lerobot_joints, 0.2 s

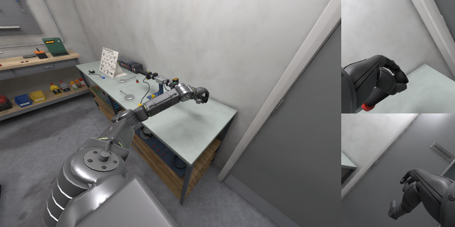R joints 19 102 -28 136 3 -25 95, 491 -290 241, 62 16 -77, 74 19 64, 31, tips 12 9 91, 13 69 91, 5 36 62, -8 34 55, -18 32 50. L joints 47 51 -36 90 44 -40 29, 680 310 174, 49 -17 -85, -87 1 -50, 26, tips 13 -19 104, 19 -58 105, 6 -58 105, -8 -36 47, -18 -35 43. Torso joints 731. Base. Head 43 40. Camera 115 58 551, 56 53 -64, 69 -73 0
{"right_j1.pos": 19.1, "right_j2.pos": 101.8, "right_j3.pos": -28.2, "right_j4.pos": 135.9, "right_j5.pos": 3.0, "right_j6.pos": -25.5, "right_j7.pos": 95.0, "right_grip.pos": 39, "right_thumb_x.pos": 12.4, "right_thumb_y.pos": 8.8, "right_thumb_z.pos": 91.3, "right_index_x.pos": 12.7, "right_index_y.pos": 69.4, "right_index_z.pos": 91.3, "right_middle_x.pos": 5.1, "right_middle_y.pos": 36.4, "right_middle_z.pos": 61.8, "right_ring_x.pos": -8.4, "right_ring_y.pos": 33.9, "right_ring_z.pos": 55.4, "right_little_x.pos": -18.1, "right_little_y.pos": 32.4, "right_little_z.pos": 49.9, "left_j1.pos": 47.2, "left_j2.pos": 51.2, "left_j3.pos": -36.4, "left_j4.pos": 89.7, "left_j5.pos": 44.2, "left_j6.pos": -40.4, "left_j7.pos": 28.9, "left_grip.pos": 33, "left_thumb_x.pos": 13.1, "left_thumb_y.pos": -19.3, "left_thumb_z.pos": 104.3, "left_index_x.pos": 19.1, "left_index_y.pos": -58.3, "left_index_z.pos": 105.4, "left_middle_x.pos": 5.7, "left_middle_y.pos": -58.2, "left_middle_z.pos": 105.2, "left_ring_x.pos": -8.4, "left_ring_y.pos": -36.3, "left_ring_z.pos": 47.2, "left_little_x.pos": -18.3, "left_little_y.pos": -35.4, "left_little_z.pos": 42.8, "t1.pos": 730.6, "forward.pos": 0.0, "left.pos": 0.0, "turn_left.pos": 0.0, "pan.pos": 43.4, "tilt.pos": 39.8}

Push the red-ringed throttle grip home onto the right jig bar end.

{"right_j1.pos": 19.1, "right_j2.pos": 101.8, "right_j3.pos": -28.2, "right_j4.pos": 135.9, "right_j5.pos": 3.0, "right_j6.pos": -25.5, "right_j7.pos": 95.1, "right_grip.pos": 39, "right_thumb_x.pos": 12.5, "right_thumb_y.pos": 8.8, "right_thumb_z.pos": 91.3, "right_index_x.pos": 12.7, "right_index_y.pos": 69.6, "right_index_z.pos": 91.4, "right_middle_x.pos": 5.1, "right_middle_y.pos": 36.4, "right_middle_z.pos": 61.9, "right_ring_x.pos": -8.4, "right_ring_y.pos": 33.9, "right_ring_z.pos": 55.4, "right_little_x.pos": -17.7, "right_little_y.pos": 32.5, "right_little_z.pos": 49.4, "left_j1.pos": 47.2, "left_j2.pos": 52.0, "left_j3.pos": -36.3, "left_j4.pos": 89.0, "left_j5.pos": 45.8, "left_j6.pos": -39.6, "left_j7.pos": 27.6, "left_grip.pos": 14, "left_thumb_x.pos": 16.7, "left_thumb_y.pos": -51.3, "left_thumb_z.pos": 91.2, "left_index_x.pos": 17.8, "left_index_y.pos": -40.8, "left_index_z.pos": 100.4, "left_middle_x.pos": 4.8, "left_middle_y.pos": -42.9, "left_middle_z.pos": 99.0, "left_ring_x.pos": -8.6, "left_ring_y.pos": -35.6, "left_ring_z.pos": 46.8, "left_little_x.pos": -17.9, "left_little_y.pos": -35.0, "left_little_z.pos": 42.8, "t1.pos": 730.6, "forward.pos": 0.0, "left.pos": 0.0, "turn_left.pos": 0.0, "pan.pos": 43.4, "tilt.pos": 39.8}
